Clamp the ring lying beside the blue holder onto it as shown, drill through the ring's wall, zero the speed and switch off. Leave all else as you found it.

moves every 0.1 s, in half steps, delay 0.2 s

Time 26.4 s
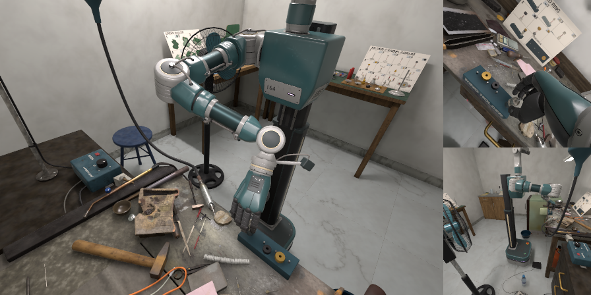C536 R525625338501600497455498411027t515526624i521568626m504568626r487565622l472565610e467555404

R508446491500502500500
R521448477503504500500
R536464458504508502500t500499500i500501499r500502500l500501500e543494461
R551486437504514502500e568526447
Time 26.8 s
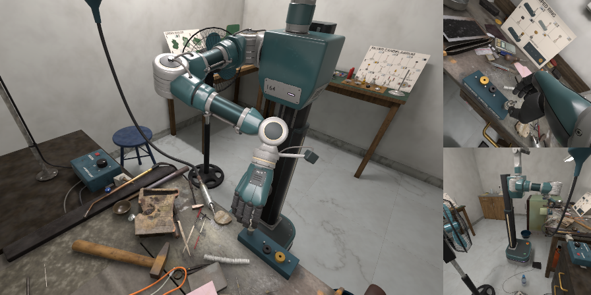C536 R526617337502600497454498411029t515525624i521568626m504569626r487569622l473571610e466552403

R550516440504514502500r500501500e568562457
R533544463e548588484
R512556489e526592508
R501556502498502501500e515578516
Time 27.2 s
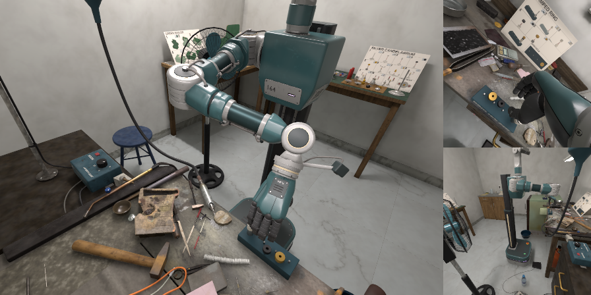C536 R535617327500600500447501415030t515525624i521569625m504569626r487570622l473571610e477555395

R502542503e511556514
R501522502
hold
hold
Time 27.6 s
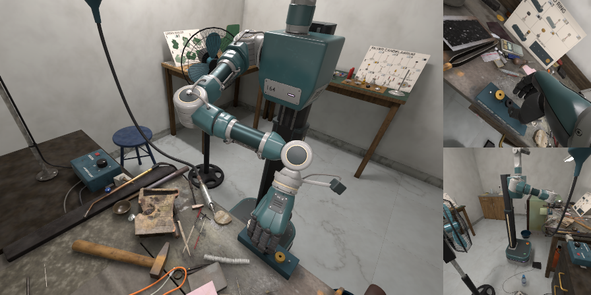C536 R535627326500600500446500416030t515525624i521569625m504569626r487570622l473572610e482571397

hold
R501516502e503522508
R501534502500498500500e508544517
R500538503
R500528503
